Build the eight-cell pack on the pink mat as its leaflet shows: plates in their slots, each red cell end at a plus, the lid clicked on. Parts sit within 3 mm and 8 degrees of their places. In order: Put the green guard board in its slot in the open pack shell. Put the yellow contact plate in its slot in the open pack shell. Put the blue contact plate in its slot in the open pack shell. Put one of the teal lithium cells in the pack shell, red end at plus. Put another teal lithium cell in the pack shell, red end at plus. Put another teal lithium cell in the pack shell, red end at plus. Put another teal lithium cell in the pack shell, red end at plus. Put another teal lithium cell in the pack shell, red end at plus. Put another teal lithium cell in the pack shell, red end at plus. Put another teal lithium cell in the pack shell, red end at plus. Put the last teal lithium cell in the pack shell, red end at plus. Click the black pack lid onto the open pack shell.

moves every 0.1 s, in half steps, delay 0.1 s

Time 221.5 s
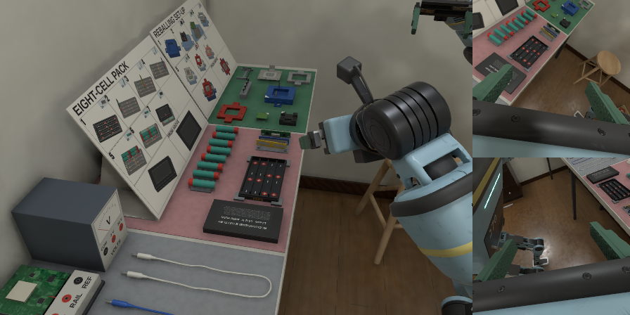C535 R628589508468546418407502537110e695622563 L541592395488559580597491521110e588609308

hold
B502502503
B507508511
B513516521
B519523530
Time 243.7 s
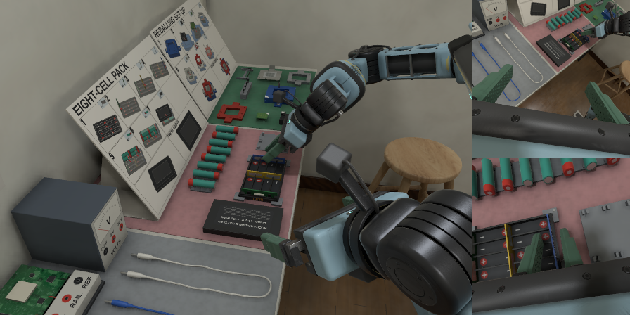C535 R517653467441580513522501598027e591617525 L522592344470559574590491544110e588609272

R498466502500500502500
R484458519
R462470549500500502500
R446484571500500504500
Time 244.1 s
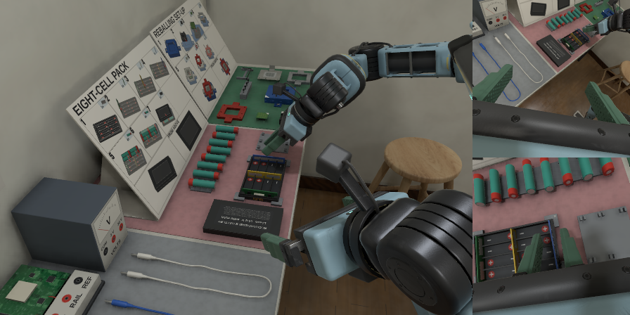C535 R515646470440579513522501598027e591613527 L522592344470559574590491544110e588609272

R442492577500500504500e516482521
R442496577502500504500e511484515
R440498577502500506500e509490511
R440500577500500506500
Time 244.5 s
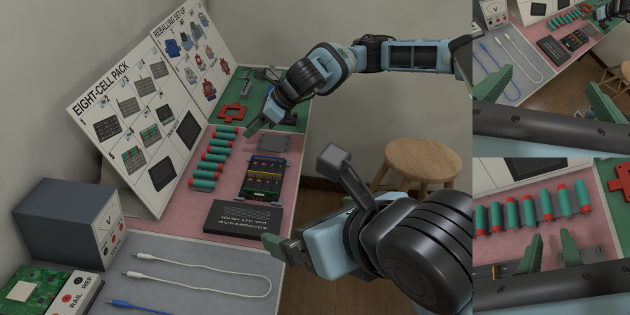C535 R500645489437576513522501598027e594610531 L522592344470559574590491544110e588609272

R442502577500500504500
R449508566500500504500
R464516545
R480516526502500502500
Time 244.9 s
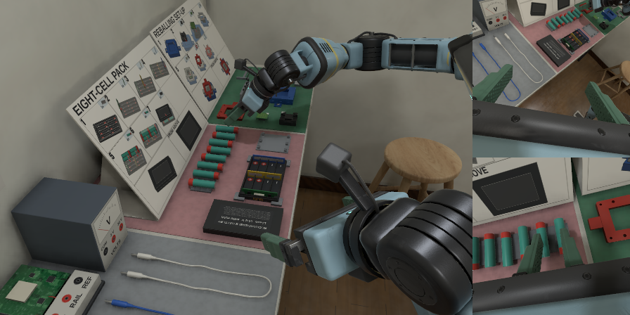C535 R490646502435575513522502598027e594610530 L522592345470559574590491544110e588609272

R493508511
hold
hold
hold
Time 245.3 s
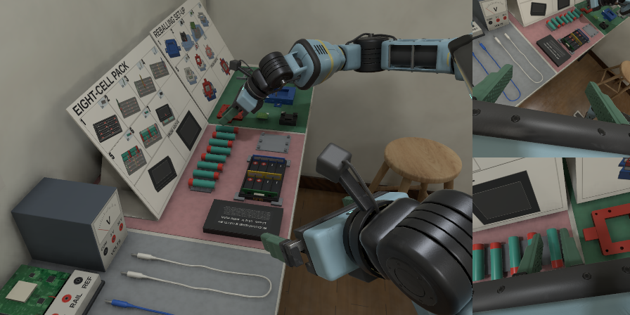C535 R488647504435574514522501598027e594611530 L522592344470559574590491544110e588609272

R506504498
R510506495
R506510498
R502516498
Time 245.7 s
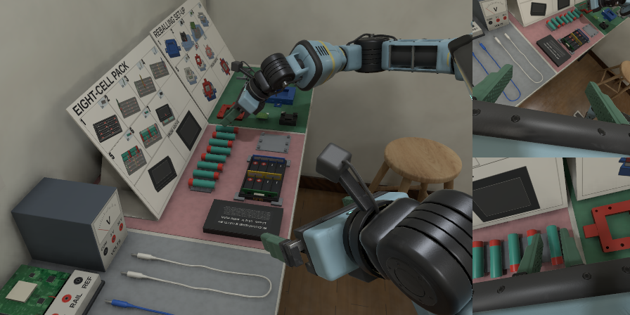C535 R489649504435574514522501598027e594611531 L522592344470559574590491544110e588609272

R500520500
R500520500
R500516500
R500512498
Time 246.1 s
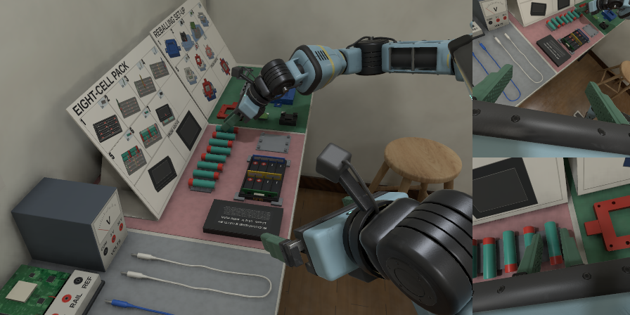C535 R489653504435574514522501598027e595613530 L522592344470559574590491544110e588609272

hold
R500502500
hold
hold
R500500500500502500473
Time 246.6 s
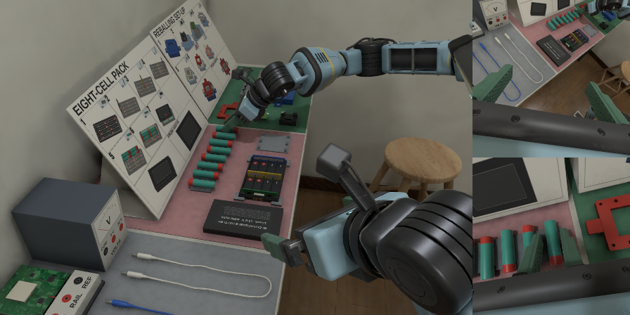C535 R489654504435574514522501598027e595614530 L522592344470559574590491544110e588609272

hold
hold
hold
R500490500500494500500
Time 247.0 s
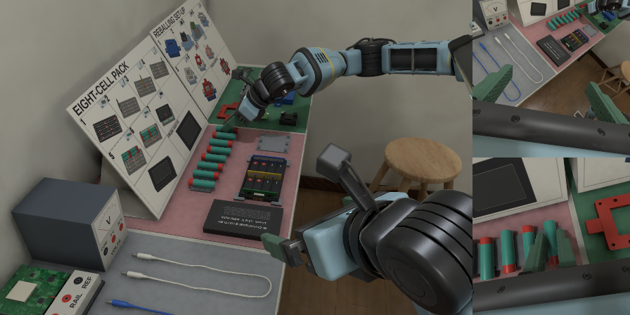C535 R489653504435574514522501598017e594614530 L522592344470559574590491544110e588609272

R500470498500486500500
R503462488500478500500
R508468471500468500500
R509482457500464502500
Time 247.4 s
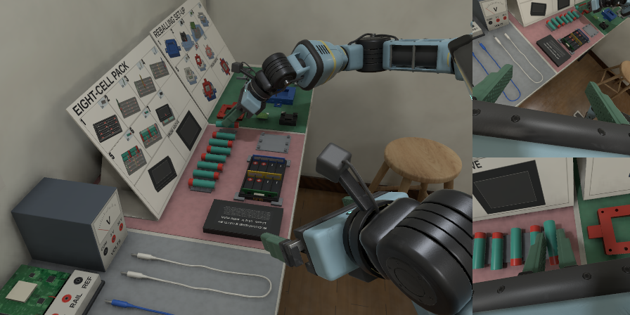C535 R490647500433574504506501600017e596611532 L522592344470559574590491544110e588609272

R510490449502462502500e509492509
R512496447502462500500e502490506
R512498445500464500500
R512500445500464502500
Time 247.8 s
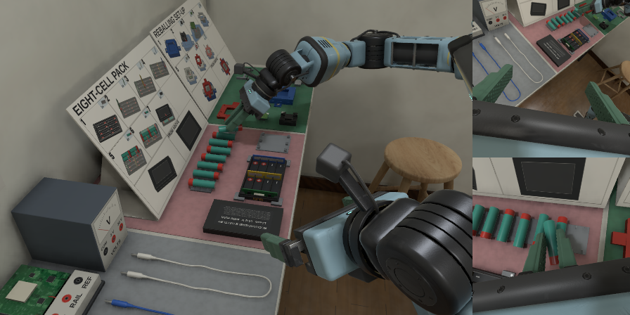C535 R493646489434573486478499598017e597609533 L522592344470559574590491544110e588609272

R514500445500462502500
R514500445502462500500
R513500443502462500500
R514500445500462502500
